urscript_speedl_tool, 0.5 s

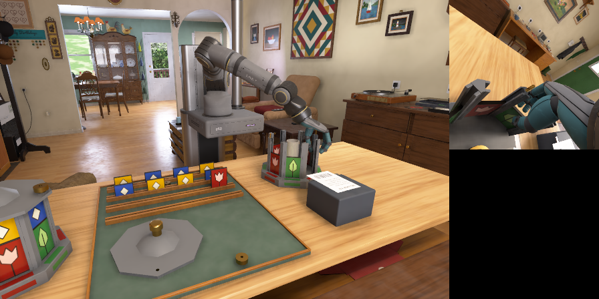R 300 282 834, 2 100 -2, 98 -2 -21, 18, tips 12 24 104, 18 54 105, 3 55 105. Base. Camera 381, -1 32 95, 100 2 0

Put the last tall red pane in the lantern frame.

speedl(in_tool([-0.030, -0.047, -0.145, 0.00, -0.01, 0.16]), a=5)
rq_move(198)
set_thumb([0.000, 0.000, 0.000])
set_index([0.000, 0.000, 0.000])
set_middle([0.000, 0.000, 0.000])
set_base([0.000, 0.000, 0.000])
